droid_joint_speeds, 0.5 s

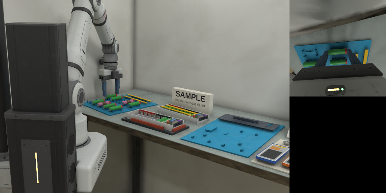R joints 7 30 101 0 49 -53, 593 -62 857, 0 0 -100, 72 -70 0, 64. Torso joints 400. Camera -1035 -352 1257, 97 7 -25, 8 -100 1

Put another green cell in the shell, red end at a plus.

[0.11, -0.20, 0.16, 0.00, 0.04, 0.48, 0.64, 0.000]
